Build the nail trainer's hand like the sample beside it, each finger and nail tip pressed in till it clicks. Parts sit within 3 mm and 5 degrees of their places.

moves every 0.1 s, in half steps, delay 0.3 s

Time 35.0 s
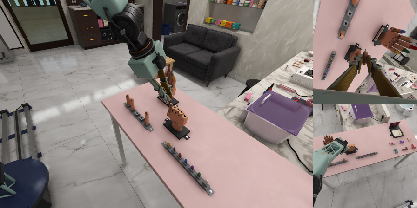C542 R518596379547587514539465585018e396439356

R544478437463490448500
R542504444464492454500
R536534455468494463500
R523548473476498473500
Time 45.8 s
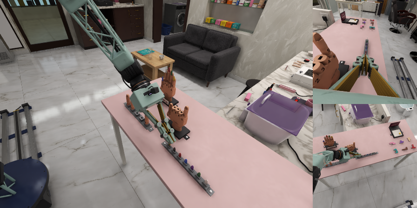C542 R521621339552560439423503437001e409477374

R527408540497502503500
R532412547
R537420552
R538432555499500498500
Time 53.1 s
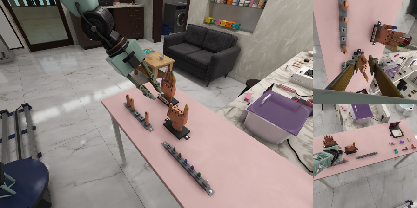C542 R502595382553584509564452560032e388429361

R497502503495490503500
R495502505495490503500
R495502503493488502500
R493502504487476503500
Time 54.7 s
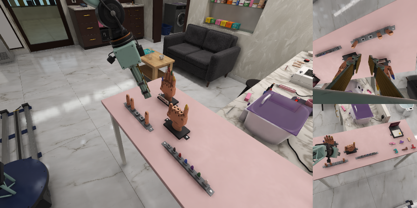C542 R492599387535594500483506598032e387431370

R481508512463452509500
R481508510463452509500
R481510510460452511500
R479510511460452511500
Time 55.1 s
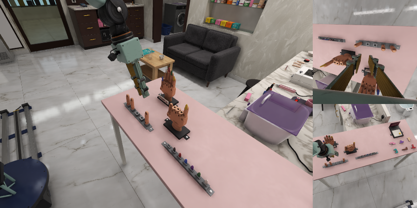C542 R488600390530594486441530575032e387433378

R480512514460454513500
R479508511458454512500
R479510511458454512500
R477512511458456512500
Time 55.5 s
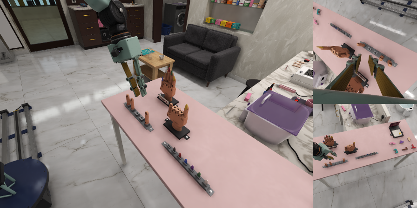C542 R484602392531591472417540538032e385436387

R477514511458456512500
R476514513457456514500
R476516513457456514500
R476520513457458514500
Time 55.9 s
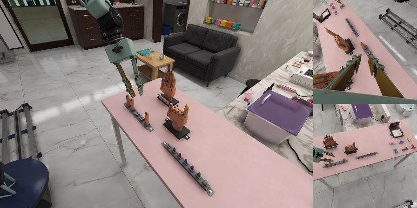C542 R480604394534584458407537499032e384441399

R476522513457460514500
R481530510464468512500
R490538506476480506500
R498544501487490503500
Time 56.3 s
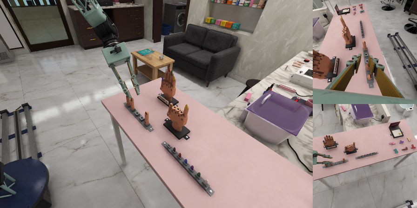C542 R474608397543572446413517454032e382448410

R500546502
R498540501
R500524500
R500512500502500500477
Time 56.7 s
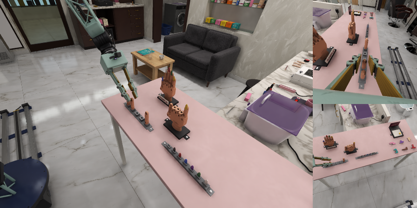C542 R472615398549564441422501437032e383458418

R500504500
hold
hold
hold
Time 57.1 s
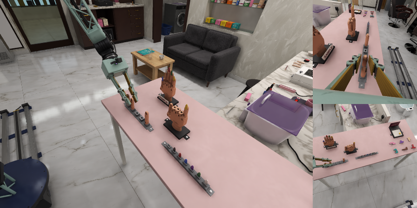C542 R472621399549563440422501437032e384463419

R500500500
hold
hold
R500484500
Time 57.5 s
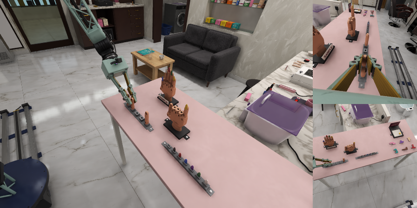C542 R471622398549564441422501437018e384463419

R502466499
R516448492
R535442482
R555438468
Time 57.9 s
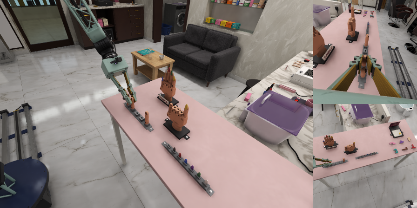C542 R472621398549564440422501437018e384462419

R574440460
R585444457
R585448455
R585450455
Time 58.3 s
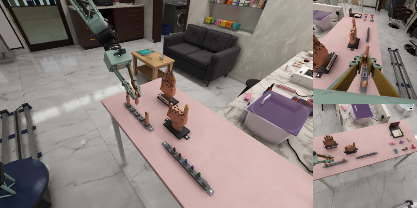C542 R481607393548565441422501437018e384454412

R585452455
R588454453
R590458452
R590464452
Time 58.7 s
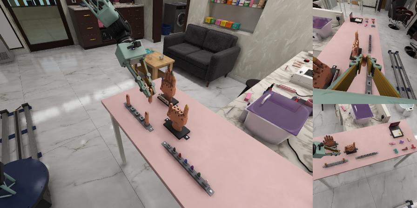C542 R499595384547565440422500438018e388451401

R592470452
R587480455
R576496459
R550516473497496495500
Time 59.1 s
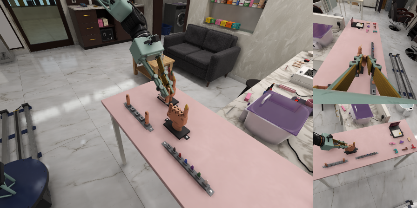C542 R519587373546566440421500438018e394454392

R526528488
R507526498
R500518500
R498508501
